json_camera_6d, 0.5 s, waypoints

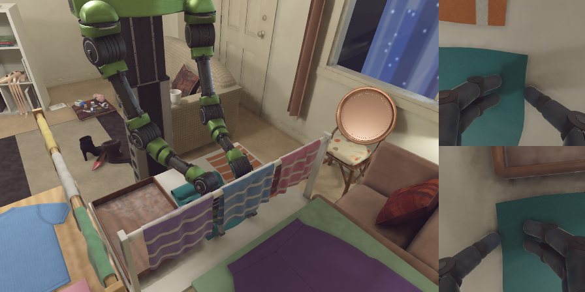R -23 357 1167, -6 79 61, -60 -52 61, 26, tips 0 -22 145, 12 22 146, -12 20 146. L 119 300 1255, -6 79 61, 60 52 -61, 25, tips 0 22 145, 12 -20 146, -12 -21 146. Base. Camera 1004, 5 -80 -59
{"right": {"position": [-0.023, 0.357, 1.167], "rotation": [-0.798, 0.326, -0.507, -0.599, -0.517, 0.612], "gripper": 0.026, "thumb": [0.000, -0.022, 0.145], "index": [0.012, 0.022, 0.146], "middle": [-0.012, 0.020, 0.146]}, "left": {"position": [0.119, 0.300, 1.255], "rotation": [0.799, -0.330, 0.503, 0.599, 0.516, -0.613], "gripper": 0.025, "thumb": [0.000, 0.022, 0.145], "index": [0.012, -0.020, 0.146], "middle": [-0.012, -0.021, 0.146]}, "base": [0.000, 0.000, 0.000]}

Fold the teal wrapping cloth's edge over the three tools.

{"right": {"position": [-0.025, 0.364, 1.171], "rotation": [-0.798, 0.325, -0.507, -0.599, -0.517, 0.611], "gripper": 0.028, "thumb": [0.000, -0.023, 0.145], "index": [0.012, 0.022, 0.147], "middle": [-0.012, 0.022, 0.146]}, "left": {"position": [0.118, 0.306, 1.260], "rotation": [0.799, -0.330, 0.503, 0.599, 0.516, -0.612], "gripper": 0.027, "thumb": [0.000, 0.023, 0.146], "index": [0.012, -0.022, 0.147], "middle": [-0.012, -0.022, 0.146]}, "base": [0.000, 0.000, 0.000]}
